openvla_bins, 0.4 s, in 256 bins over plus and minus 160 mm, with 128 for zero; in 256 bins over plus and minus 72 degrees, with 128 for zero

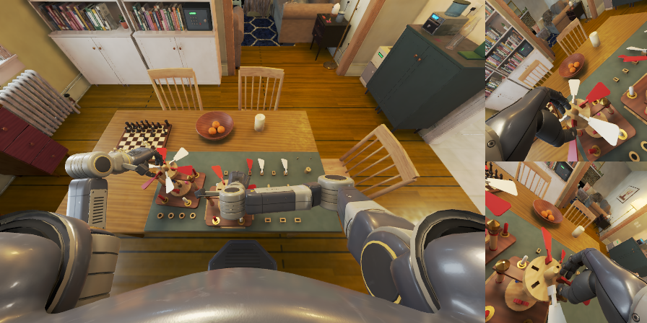R -30 108 657, 0 49 87, 10 -87 49, 15, tips 15 32 124, 24 62 125, 6 62 125, -10 40 63, -22 40 57. L -341 28 634, 0 53 85, -18 83 -52, 36, tips 15 -21 125, 24 -72 126, 6 -72 125, -10 -40 66, -21 -39 60. Base. Head 0 58. Camera 871, 0 -53 -85

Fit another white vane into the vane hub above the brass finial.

128 123 121 128 128 128 42 128 128 128 128 128 128 128 128 128 128 128 129 128 128 129 128 128 128 128 128 128 96 128 128 128 128 128 128 128 128 128 128 128 128 128 128 128 128 128 128 128 128
